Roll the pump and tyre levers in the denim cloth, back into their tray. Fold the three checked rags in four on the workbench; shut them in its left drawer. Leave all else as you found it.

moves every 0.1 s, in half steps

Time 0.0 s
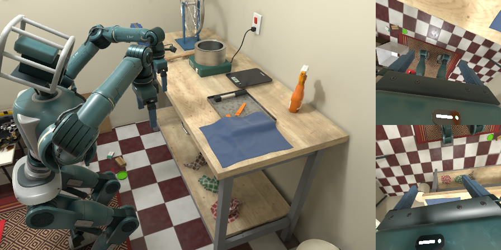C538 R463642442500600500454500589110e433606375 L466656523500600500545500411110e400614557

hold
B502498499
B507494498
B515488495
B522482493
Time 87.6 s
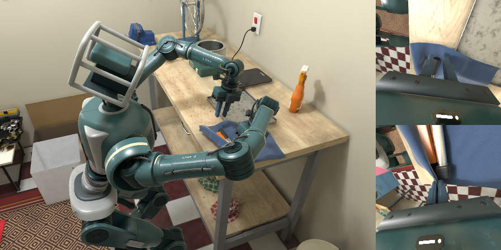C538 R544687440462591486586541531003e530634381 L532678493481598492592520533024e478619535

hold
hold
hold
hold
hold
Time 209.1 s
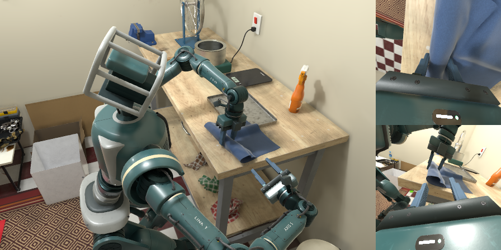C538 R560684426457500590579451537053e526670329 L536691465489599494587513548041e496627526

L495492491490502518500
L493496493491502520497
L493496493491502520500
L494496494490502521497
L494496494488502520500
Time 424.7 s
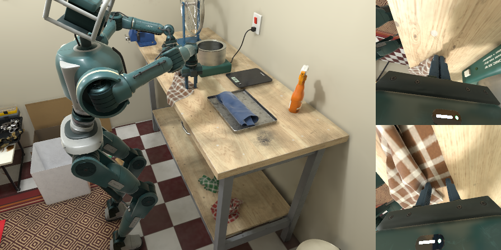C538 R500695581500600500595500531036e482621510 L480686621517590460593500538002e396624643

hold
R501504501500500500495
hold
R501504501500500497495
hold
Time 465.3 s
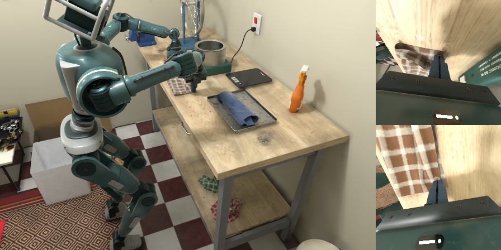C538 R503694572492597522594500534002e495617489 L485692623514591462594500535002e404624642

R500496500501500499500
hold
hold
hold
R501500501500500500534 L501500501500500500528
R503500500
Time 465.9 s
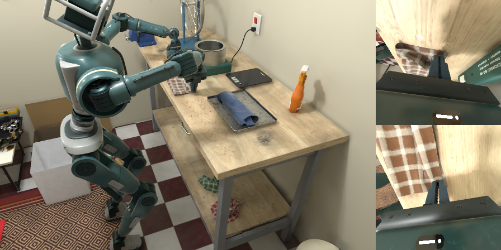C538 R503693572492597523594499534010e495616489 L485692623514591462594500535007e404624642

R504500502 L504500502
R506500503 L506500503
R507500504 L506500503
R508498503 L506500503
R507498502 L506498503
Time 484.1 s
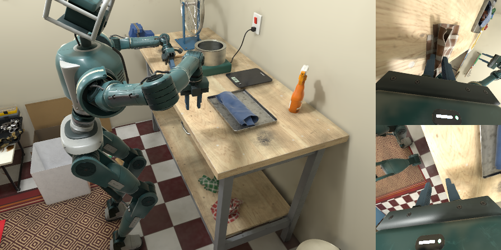C538 R502665488498600507597500524036e479601414 L478689616528560425521420443018e389656640

L492496521e502518493
L491496522e502518493
L491496522503500500500e504514496
L492490521508500503500
L491482520517500506500
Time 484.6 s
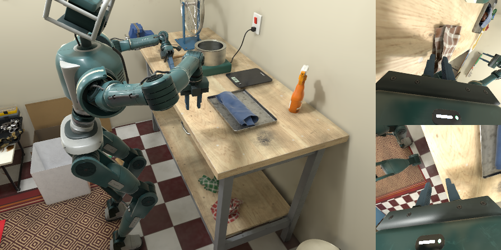C538 R502665488498600507597500524036e479601414 L475688622527561426521421442018e389660639

L490474518522500509500
L490470515527500510500
L490472515525500509500
L491476514521500508500
L493484510515500507500
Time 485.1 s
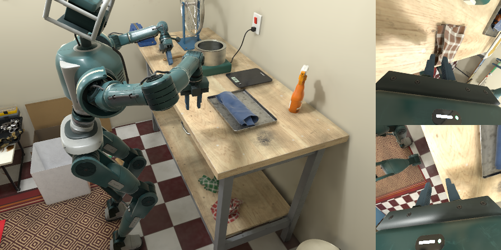C538 R502665488498600507597500524036e479601414 L472680627521579443527439426018e389653641

L497490506510500504500
hold
L500498500
hold
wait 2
R497502500500498500500
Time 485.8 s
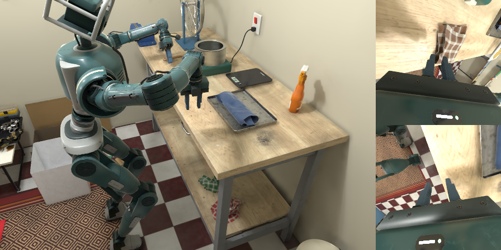C538 R502665488498600507597500524036e479601414 L472679628520582446528443423018e390652641

R494504503501498501500e504510499
R490506504501496504500e507520496
R486508505501494504500e509524495
R481508507504494504500e509530495
R480508505504494504500e509536492
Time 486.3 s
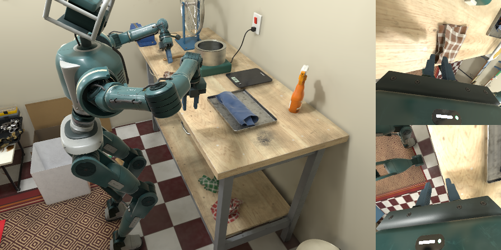C538 R498666490495600508596503528036e481606413 L472679628520582446528443423018e390652641

R480512502504494504500e507542490
R480512500506494506500e506544492
R479510495506496506500e502546487
R480508491504496504500e499548484
R482510487503498503500e495550480
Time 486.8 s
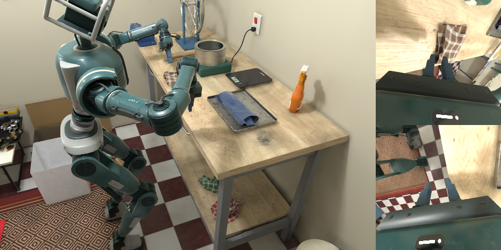C538 R492669489490599512594506534036e482619409 L472679628520582446528443423018e390652641

R485510481503500503500e490550481
R488508476501502501500e485550476
R489508471500504500500e482544476
R491508467499506499500e476538475 Le500498500
R492508463497506497500e474532475 Le500500500
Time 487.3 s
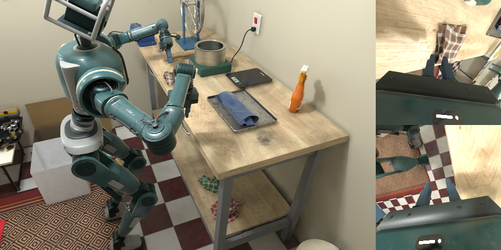C538 R489672481491599513595505530036e478631403 L472679628520582446528443423018e390652641

R495506460496508496500e471530475
R497504459493508496500e472522477
R498504458492508497500e472516477
R497504459490508496500e475508483
R497502462492508494500e476508487
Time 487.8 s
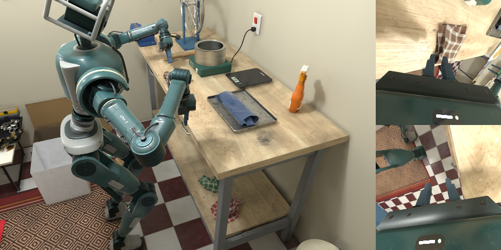C538 R488672470496600507597502523036e470637396 L472679628520582446528443423018e390652641

R496500465492506494500e476504484
R498500469492504497500e482502487
R498498474492504497500e489500494
R499500482494504497500e492500497
R497500486496504498500e492498494
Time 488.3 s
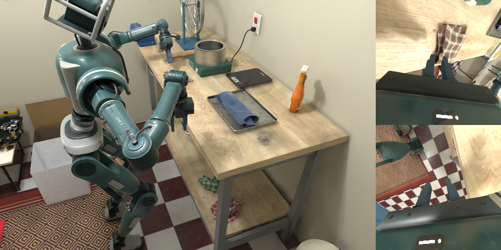C538 R488672463500600501598500518036e465637393 L472679628520582446528443423018e390652641

R497500491e494498497
R500500497499500499500e499504499
Re501502501
hold
hold
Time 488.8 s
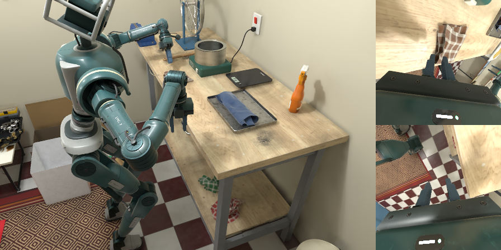C538 R488672462500600500598500518036e464637393 L472679628520582446528443423018e390652641

R500502500500500500504 L499500499501498501522
R500504500 L496498498504494504500
R499506499 L492498497510486507500
R499510499 L489496497513480510500
R499512499 L486494497512478513500
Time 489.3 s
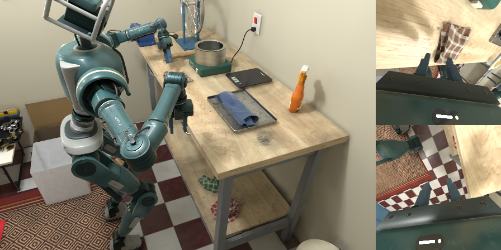C538 R487674461500600500598500518040e464637392 L470678627520587455541451423040e387650642

R499512499 L486492497515476513500
R499512499 L485492495515474513500
R497514497 L483494494514474514500
R499514499 L483494494515474516500
R499512499 L483492497517476514500
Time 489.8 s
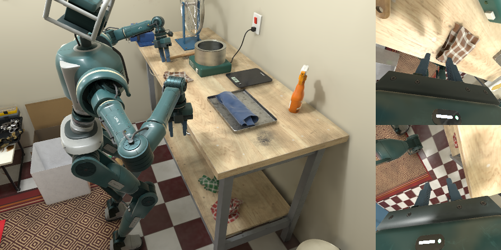C538 R487678461500600500598500518040e462636391 L465676626517595474565469430040e384647643

R499512499 L483492497515476513500
R499514499 L482494495514474514500
R499514499 L482496495514474514500
R497512500 L483494494517476514500
R497512500 L480494494517476514500
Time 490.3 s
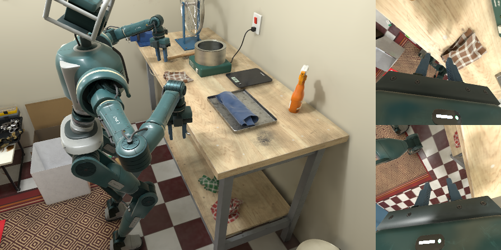C538 R486681461500600500598500518040e461636391 L460674624508599491583489445040e386645643

R499514499 L480496494514474514500e510490502
R497514497 L478498491511472512500e500484503
R499512499 L473498490508472509500e491486503
R499512499 L468498484506470506500
R499514499 L465500481500468503500
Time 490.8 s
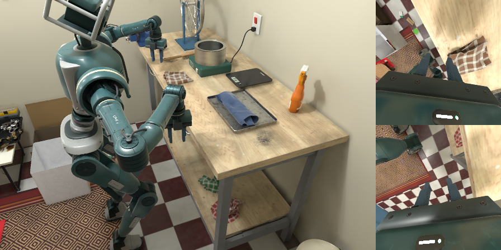C538 R486685460500600500598500518040e459635390 L453674621500600501595500470040e386642644

R499514499 L462504478499468501500
R499512499 L462506478500468500500
R499512499 L462506478500468500500
R499514499 L461506477500466500500
R497514497 L462508478500468500500
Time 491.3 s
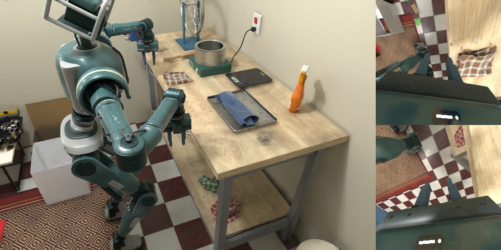C538 R485689460500600500598500518040e459634390 L442675615500600501600500502040e376638644

R497512497 L462508478499468501500
R499512499 L464510479497466500500
R499514499 L468514481499466499500
R499514499 L471524481500468500500
R499512499 L472536480500468500500
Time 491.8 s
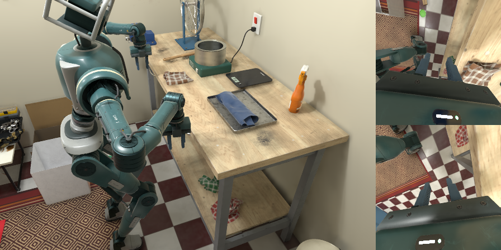C538 R485693459500600500598500518040e458634389 L433680609500600500594500533040e366633642

R499512499 L481558480500470500500
R499510499 L489574483500474500500
R500508500 L495560489500482500500
L499538493500490500500
R497502500 L502516496500496500500
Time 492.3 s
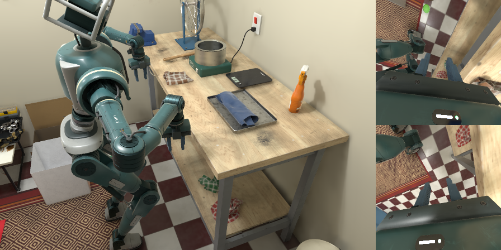C538 R485695459500600500598500518040e458634389 L431695606500600500587500550040e365634642

L499506499
R500500500
L500500500
hold
B500496500
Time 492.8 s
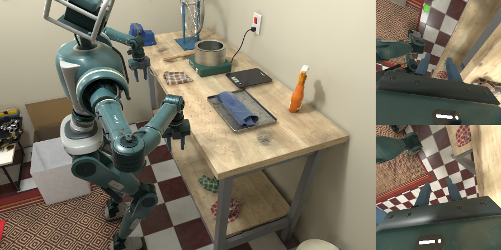C538 R484695459500600500598500518040e457634389 L431695606500600500587500550040e365634642

B500490500
B500484500
B500478500
B500473500
B500470500
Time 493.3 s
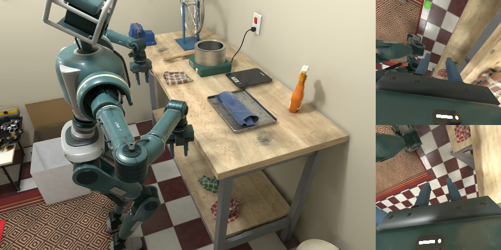C538 R488695449500600500598500518040e461634380 L435695595500600500587500550040e368634633

B500468500
B500466500
B500466500
B500468500
B500472500
